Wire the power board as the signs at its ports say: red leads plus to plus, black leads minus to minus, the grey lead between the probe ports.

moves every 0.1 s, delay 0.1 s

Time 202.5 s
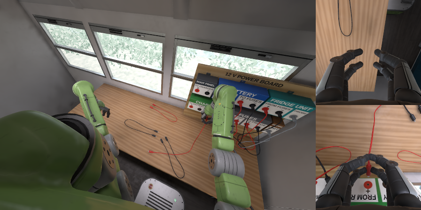C549 R581653347501600503407500538000t518498646i518506647m482511645r482490645e563614274 L409652351500600500462500408026t518521647i518479647m482479647r482521647e445613287

R500499500
hold
hold
hold
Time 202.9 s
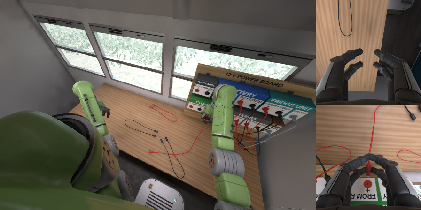C550 R581653347501600503407500538000t518498646i518506647m482511645r482490645e563614274 L409652351500600500462500408026t518521647i518479647m482479647r482521647e445613287

R501500498
R501500499
R503501502500499500500
R505502506501498500500
R507503508
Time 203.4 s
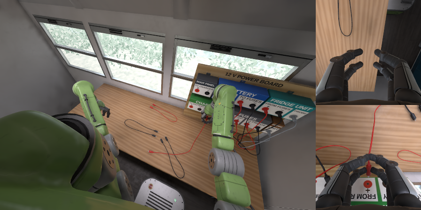C549 R582653349501600503407500536000t518498646i518506647m482511645r482490645e563614275 L409652351500600500462500408026t518521647i518479647m482479647r482521647e445613287

R507502509501499499500
R506501509
R505500509
R505499507
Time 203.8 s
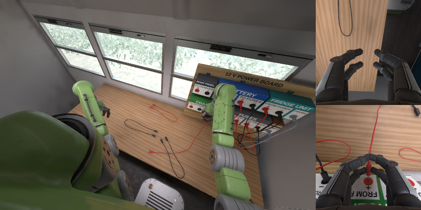C550 R584654353502600503406501535000t518498646i518506647m482511645r482490645e565613279 L409652351500600500462500408026t518521647i518479647m482479647r482521647e445613287

R503499505
R503499503
R503498503
R502497501
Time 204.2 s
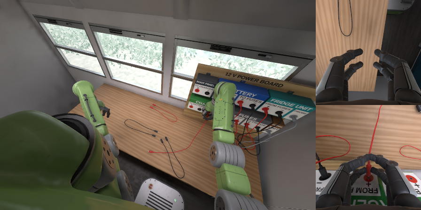C550 R585654355502600503406501535000t518498646i518506647m482511645r482490645e565612281 L409652351500600500462500408026t518521647i518479647m482479647r482521647e445613287

R501495501
hold
R502497501
R502498502
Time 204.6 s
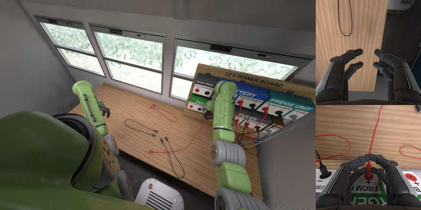C549 R585654356502600503406500535000t518498646i518506647m482511645r482490645e566611281 L409651352500600500462500408026t518521647i518479647m482479647r482521647e445613288

R503499504
R504498506
R505497508
R506497509502499499500
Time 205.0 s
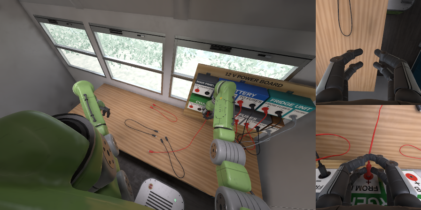C549 R586654357501600503407500535000t518498646i518506647m482511645r482490645e566610284 L409651352500600500462500408026t518521647i518479647m482479647r482521647e446613288

R506498510503499499500
R506499509
R505499507
R504499505
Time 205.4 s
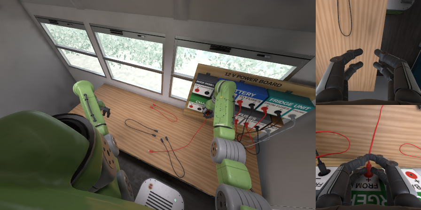C549 R587654359502600505406500535000t518498646i518506647m482511645r482490645e567610285 L410651353500600501462501408026t518521647i518479647m482479647r482521647e446613290

R504498504500500500500
R503499504
R503499504
R503500504500500500500
